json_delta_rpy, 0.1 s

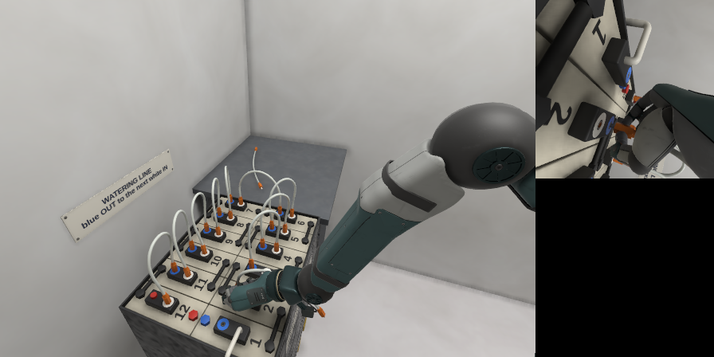R 603 397 899, 82 -6 -56, 6 100 -1, 2, tips 17 33 107, 18 55 110, 7 45 63. Base. Camera 229 551 1479, 70 -47 -54, -57 -82 -1

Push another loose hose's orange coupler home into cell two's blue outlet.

{"arm": {"position": {"x": -0.9, "y": -0.4, "z": -2.4}, "grip": 0.00}}
